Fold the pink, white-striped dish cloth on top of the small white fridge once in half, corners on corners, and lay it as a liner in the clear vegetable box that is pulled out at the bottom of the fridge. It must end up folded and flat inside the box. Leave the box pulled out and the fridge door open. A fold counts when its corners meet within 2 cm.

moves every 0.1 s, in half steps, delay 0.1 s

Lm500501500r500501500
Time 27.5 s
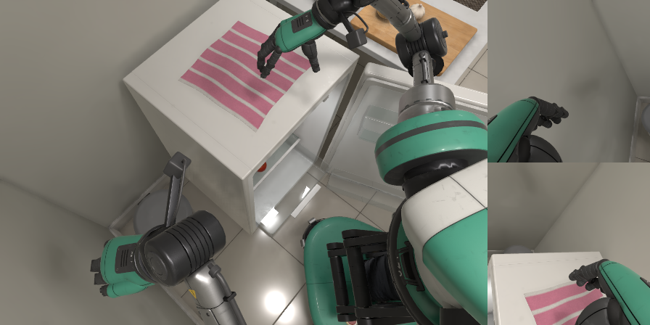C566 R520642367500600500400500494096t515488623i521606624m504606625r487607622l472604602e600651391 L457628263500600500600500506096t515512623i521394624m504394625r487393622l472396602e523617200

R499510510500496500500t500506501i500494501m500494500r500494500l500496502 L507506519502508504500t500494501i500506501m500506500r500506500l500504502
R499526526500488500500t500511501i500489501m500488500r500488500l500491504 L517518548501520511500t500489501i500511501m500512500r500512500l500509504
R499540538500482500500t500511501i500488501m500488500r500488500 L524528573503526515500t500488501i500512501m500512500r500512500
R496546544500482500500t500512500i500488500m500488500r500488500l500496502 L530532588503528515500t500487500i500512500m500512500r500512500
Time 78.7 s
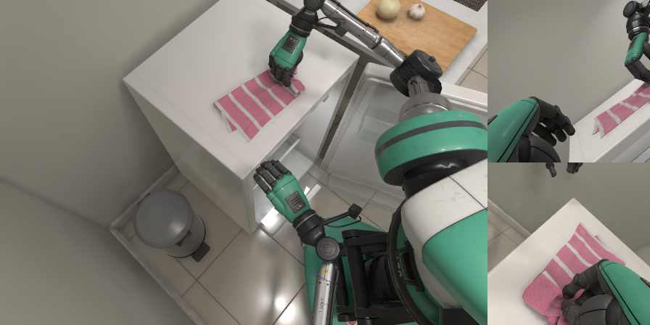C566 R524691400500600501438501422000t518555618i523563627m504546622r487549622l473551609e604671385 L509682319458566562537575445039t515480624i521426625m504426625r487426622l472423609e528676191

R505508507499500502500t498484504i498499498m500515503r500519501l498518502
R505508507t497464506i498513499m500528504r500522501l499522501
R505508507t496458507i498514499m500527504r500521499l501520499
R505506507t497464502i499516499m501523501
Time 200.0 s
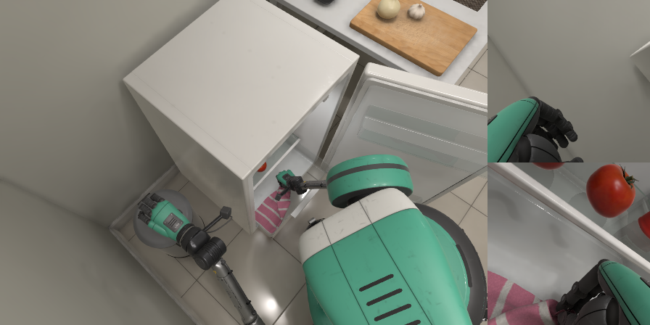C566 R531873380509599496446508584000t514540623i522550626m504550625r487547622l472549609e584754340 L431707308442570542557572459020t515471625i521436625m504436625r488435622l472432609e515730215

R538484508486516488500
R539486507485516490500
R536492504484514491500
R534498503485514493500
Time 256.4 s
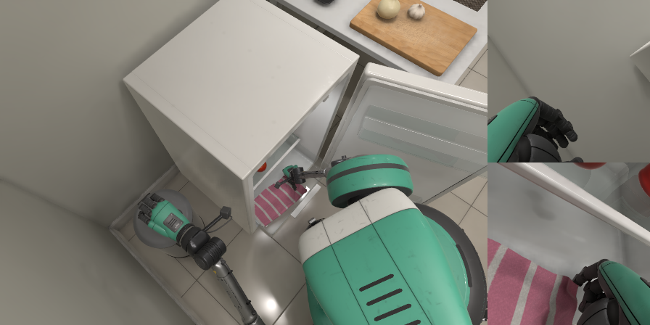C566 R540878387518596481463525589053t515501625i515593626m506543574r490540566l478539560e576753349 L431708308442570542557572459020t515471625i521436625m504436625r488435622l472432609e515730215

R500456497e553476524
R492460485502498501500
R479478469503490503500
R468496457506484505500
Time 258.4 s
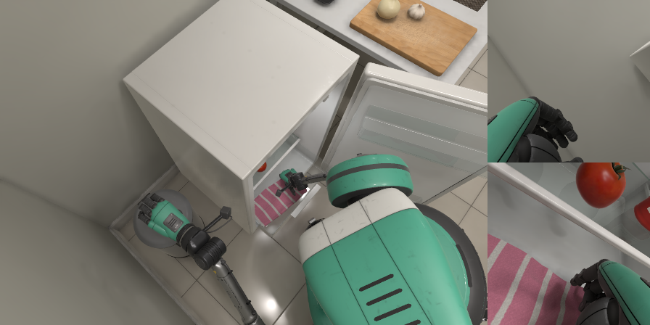C566 R537869380516598487453520586064t515493625i515600626m506543574r490540566l478539560e589749350 L431707308442570542557572459020t515471625i521436625m504436625r488435622l472432609e515730215

R546508550494518492500
R533518539
R518526528
R507530516500500500500
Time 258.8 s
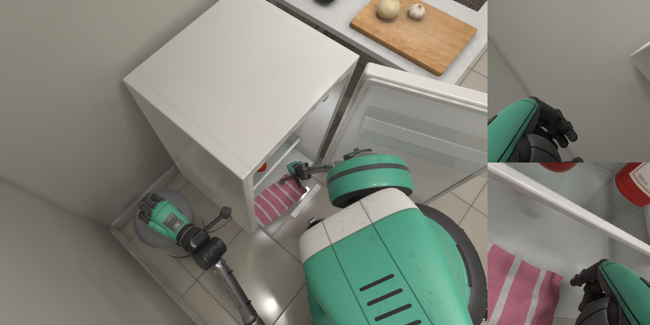C566 R545872390519596481462525589064t515493624i515599626m506543574r490540566l478539560e587748354 L431707308442570542557572459020t515471625i521436625m504436625r488435622l472432609e515730215

R500530506
R497524497
R492516493
R485508487
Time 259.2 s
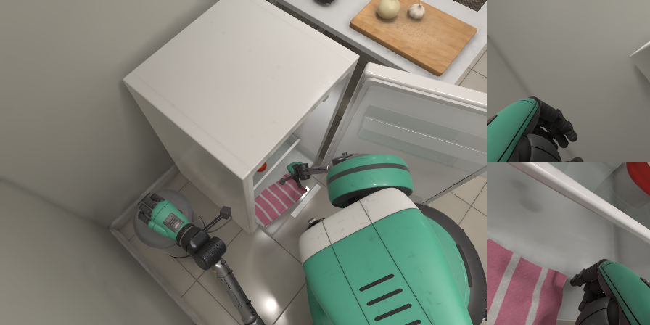C566 R546878391518596481462525589064t515493624i515599626m506543574r490540566l478539560e577751351 L431707308442570542557572459020t515471625i521436625m504436625r488435622l472432609e515730215

R482502482
R482498482
R483498483
R485498484
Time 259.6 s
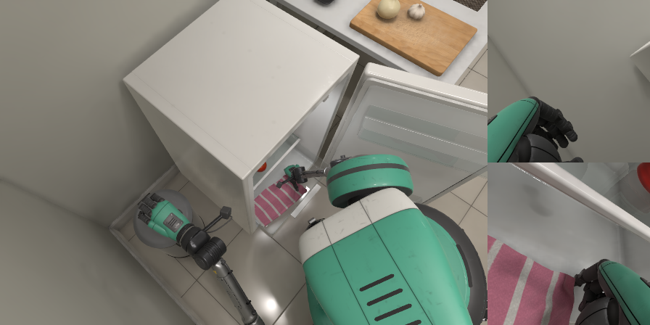C566 R542879387519596481462525589064t515493624i515599626m506543574r490540566l478539560e575752349 L431707308442570542557572459020t515471625i521436625m504436625r488435622l472432609e515730215

R485498487
R489498491
R492498493
hold
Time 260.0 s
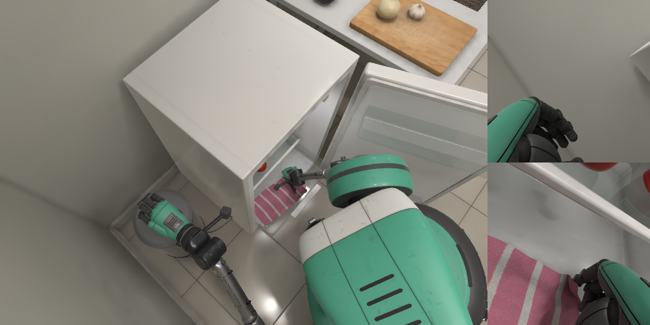C566 R539879385519596481463525589064t515493624i515599626m506543574r490540566l478539560e575753348 L431707308442570542557572459020t515471625i521436625m504436625r488435622l472432609e515730215

hold
hold
R507500501
R514502502
R517504504
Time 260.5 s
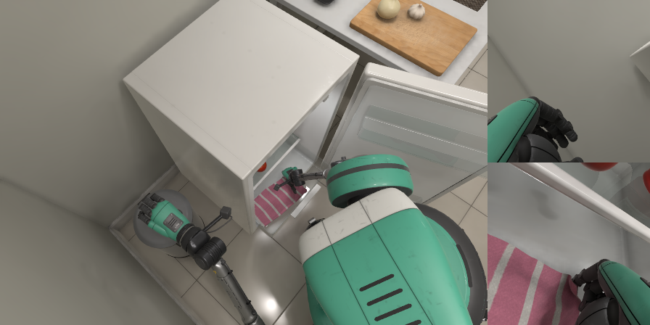C566 R540879384519596481463525589064t515493624i515599626m506543574r490540566l478539560e576753348 L431707308442570542557572459020t515471625i521436625m504436625r488435622l472432609e515730215

R515506505
R509508505
R503506503
R502504501
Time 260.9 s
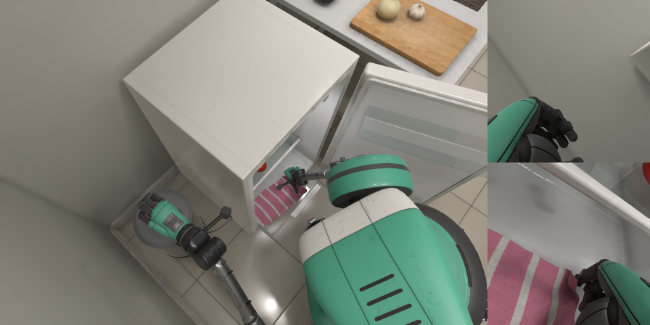C566 R542880385518596481463525589064t515493624i515599626m506543574r490540566l478539560e575753348 L431707308442570542557572459020t515471625i521436625m504436625r488435622l472432609e515730215

Ri500502499
Ri500503499
hold
Ri500505499
hold
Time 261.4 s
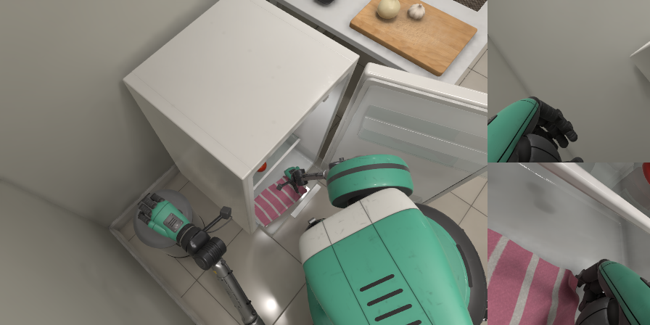C566 R542881386518597482462524589063t515493624i515598626m506543574r490540566l478539560e574753347 L431707308442570542557572459020t515471625i521436625m504436625r488435622l472432609e515730215

Ri501504499
Ri501503499
hold
Ri501501500
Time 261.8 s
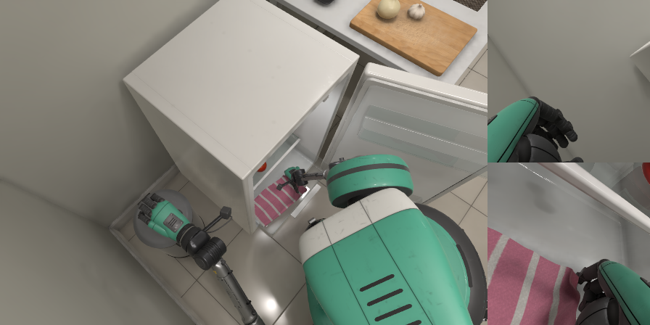C566 R543881386518597482462524589065t515493624i515603625m506543574r490540566l478539560e574753347 L431707308442570542557572459020t515471625i521436625m504436625r488435622l472432609e515730215

hold
R503502500i500501500
R506502505
R509500508i500499500
R511500509
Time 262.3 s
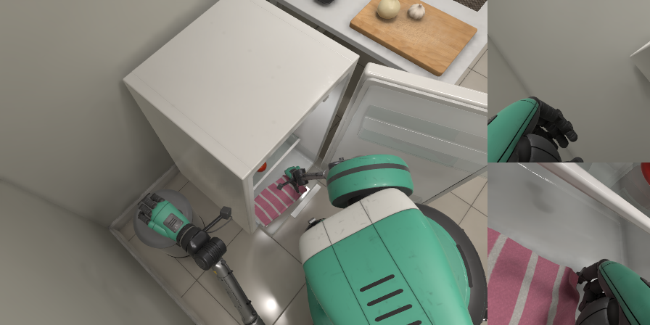C566 R543881386518597482462524589065t515493624i515603625m506543574r490540566l478539560e574753347 L431707308442570542557572459020t515471625i521436625m504436625r488435622l472432609e515730215

R509502508
hold
hold
hold
R504496501
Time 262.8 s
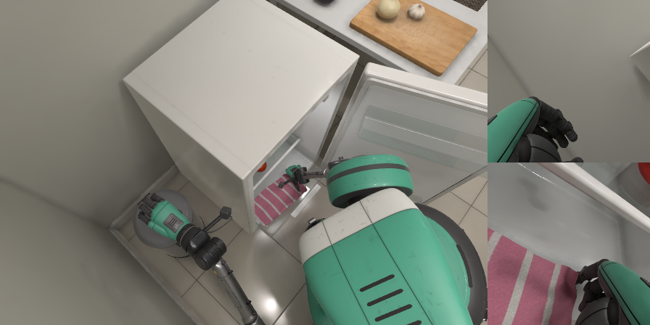C566 R544881388518597482462524589064t515493624i515601625m506543574r490540566l478539560e573753348 L431707308442570542557572459020t515471625i521436625m504436625r488435622l472432609e515730215

R507488504
R508480507
R509472508
R505462504
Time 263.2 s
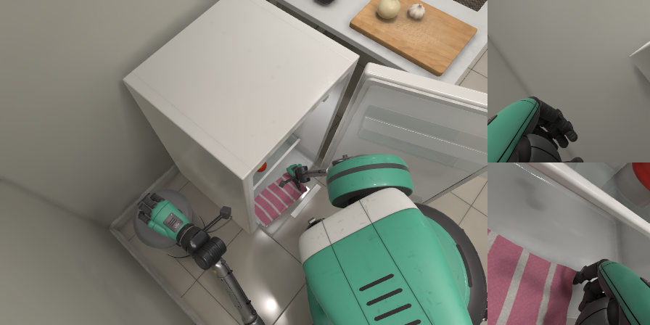C566 R545878389519596481462524589065t515493624i515602625m506543574r490540566l478539560e578752350 L431707308442570542557572459020t515471625i521436625m504436625r488435622l472432609e515730215

R495458493t500502500i500497501
R475470471503492503500t500503501i500493502r500500499l500500499e536486507
R457484452505484507500t500512502i500485502m500500498r500501498l501500498e516500490
R447494445506482508500t500503500i500497500m499500500r500501500l501500500e505510475
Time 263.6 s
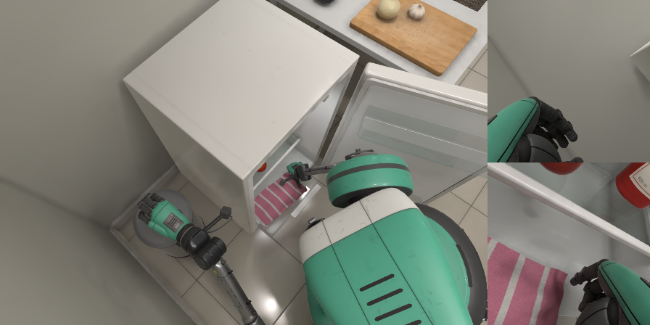C566 R544871387518597483460523589062t515494625i515599626m506543574r490540566l478539560e588748353 L431707308442570542557572459020t515471625i521436625m504436625r488435622l472432609e515730215

R447498445506482508500t500500499i500501499m500500501r500500501
R449500443506480508500t500497498i500502498m500500501l500500501
R446500443506480508500t500501499i500498499
R446504443506480508500t500503500i500496500
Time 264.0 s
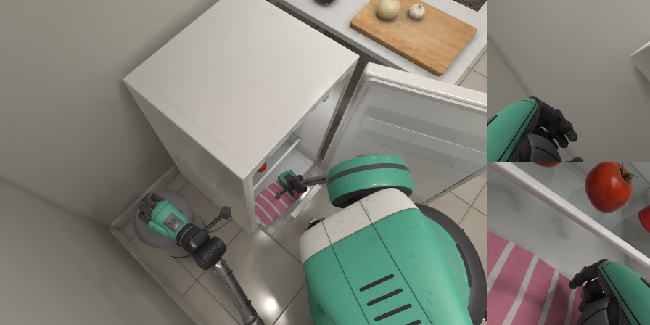C566 R532870375515598490447516583055t515498625i515593626m506543575r490540566l479539560e589750347 L431708308442570542557572459020t515471625i521436625m504436625r488435622l472432609e515730215

R451506447505482510500t500505500
R469506468502488507500t500509501i500490501m500500499r500500499l500500499
R491502489t501519500i501480499m500500497r500500497l500500497
R498500499500500500500t500501500i500500499m500501500r499500500l501500500
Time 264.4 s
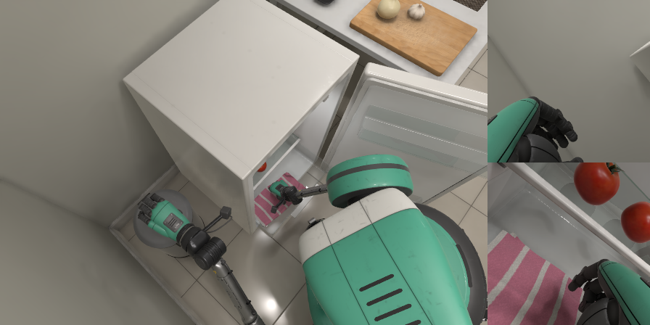C566 R523871365510599495436510576047t515504625i515588626m506543574r490540566l479539560e585754341 L431707308442570542557572459020t515471625i521436625m504436625r488435622l472432609e515730215

Ri499509499m500500501r500500501l500500501
Rt499491499i499512500
hold
R508498507498502499500t500499500i500501500
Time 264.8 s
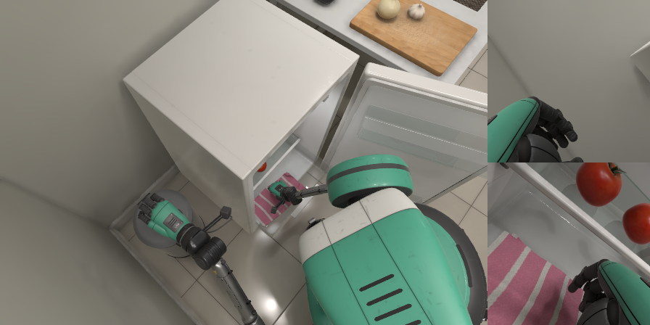C566 R522871365510599495436510576045t515506625i515588625m506544574r490540566l478539559e585754341 L431707308442570542557572459020t515471625i521436625m504436625r488435622l472432609e515730215

R519498521498510496500i500499500
R527496533497516495500t500498500i500502500
R530496539495518493500
R531496540497518492500t500496500i500504500
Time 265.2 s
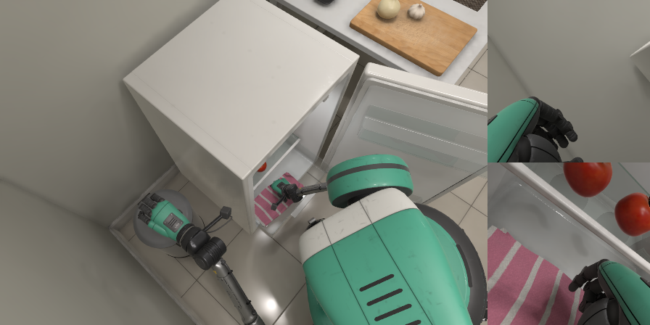C566 R526871369512599493441513580047t515504625i515589625m506544574r490540566l478539560e586753343 L431707308442570542557572459020t515471625i521436625m504436625r488435622l472432609e515730215

R533498539497518492500t500496500i500504500
R531498537495518493500
R531496537494518492500t500496500i500505500
R531496540494518492500t500496500
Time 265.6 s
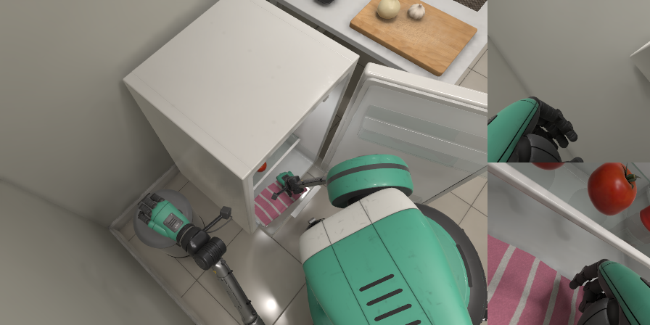C566 R533870377516598488454519587054t515500624i515594625m506544574r490540566l478539560e587751347 L431707308442570542557572459020t515471625i521436625m504436625r488435622l472432609e515730215

R533498539495518493500t500495500i500505500
R528502535497514495500
R516514524497508497500t500495499i500504499
R507526516
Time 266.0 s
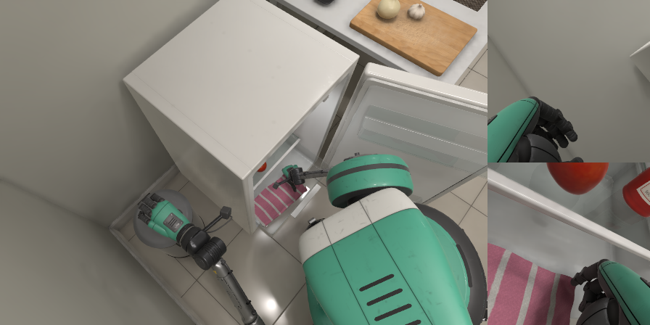C566 R540870385519596481466524591063t515494624i515600625m506544574r490540566l478539560e586750350 L431707308442570542557572459020t515471625i521436625m504436625r488435622l472432609e515730215

R507528514t500495499i500504499
R508526512
R509524511
R508520509
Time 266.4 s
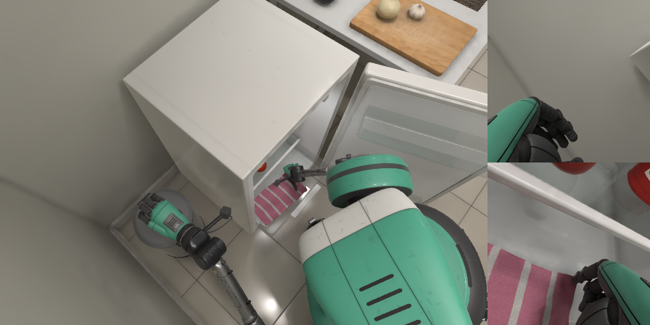C566 R541876388519596480467525591071t515488623i515605624m506544574r490540566l478539560e578752350 L431707308442570542557572459020t515471625i521436625m504436625r488435622l472432609e515730215

R506516508
R506512505
R503508503
R503504503
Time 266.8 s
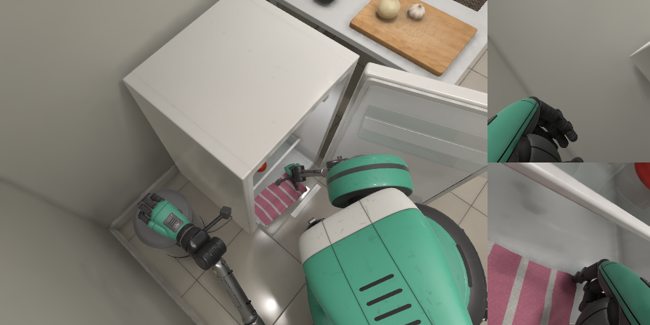C566 R543880390519596480467525591071t515488623i515605624m506544574r490540566l478539560e571753348 L431707308442570542557572459020t515471625i521436625m504436625r488435622l472432609e515730215

R506500505i501500500
R509500511
R512500513
R514500512
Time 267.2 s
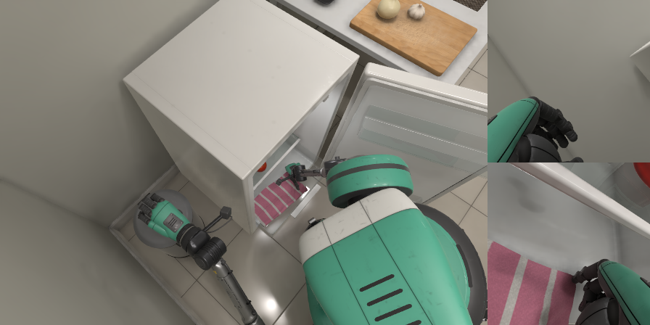C566 R544880391519596481467525591071t515488623i515604624m506544574r490540566l478539560e569753349 L431707308442570542557572459020t515471625i521436625m504436625r488435622l472432609e515730215

R515500510
R514500512
R512500510
R512500508i500501500
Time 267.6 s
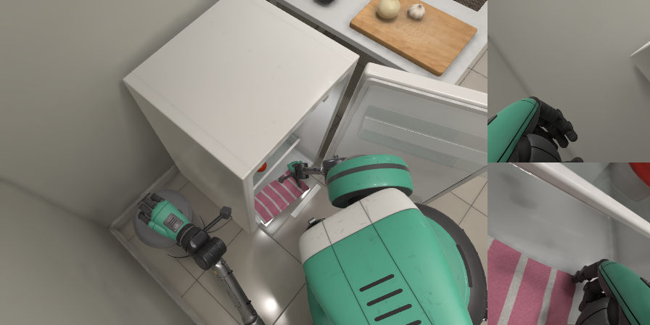C566 R547881394519596481467525591071t515488623i515604624m506544574r490540566l478539560e568753349 L431707308442570542557572459020t515471625i521436625m504436625r488435622l472432609e515730215

hold
hold
hold
R500494500
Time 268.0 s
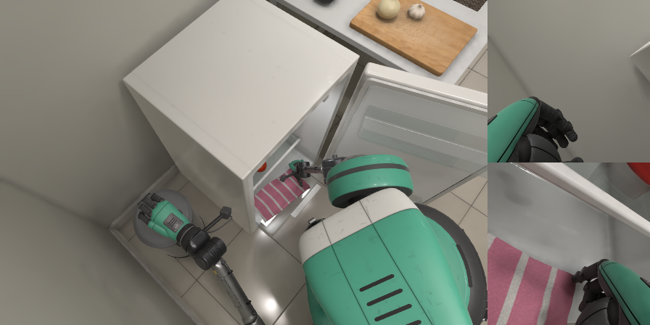C566 R548881395519596481467525591071t515488623i515605624m506544574r490540566l478539560e568753350 L431707308442570542557572459020t515471625i521436625m504436625r488435622l472432609e515730215

R500486500
R503474497
R502464494500500500500
R505458491e573474523
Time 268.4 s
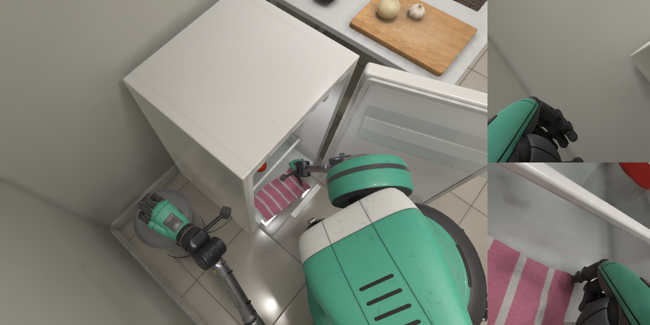C566 R548878395519596481467525591071t515488623i515605624m506544574r490540566l478539560e576751351 L431707308442570542557572459020t515471625i521436625m504436625r488435622l472432609e515730215

R506456490e563472522
R505472491
R500488497
hold
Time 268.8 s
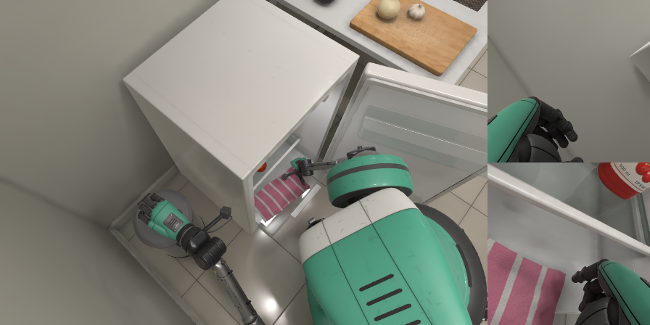C566 R550869393519596481467525591071t515488623i515605624m506544574r490540566l478539560e589746355 L431707308442570542556572459020t515471625i521436625m504436625r488435622l472432609e515730215

hold
R500500500
R495500496500498500500
R480496475505490504500
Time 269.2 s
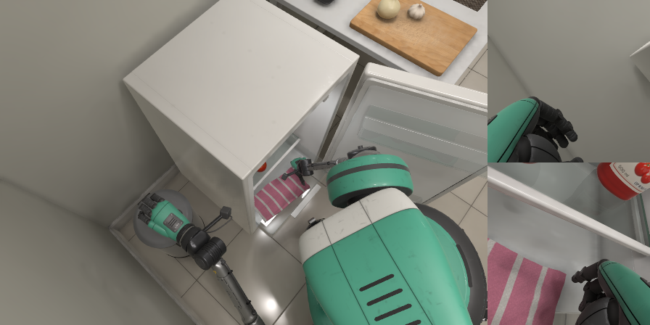C566 R549869393519596481467525591071t515488623i515605624m506544574r490540566l478539560e589746355 L431707308442570542557572459020t515471625i521436625m504436625r488435622l472432609e515730215

R459490452511482509500
R452488443514480512500
R449488443514478512500
R449490443511476512500
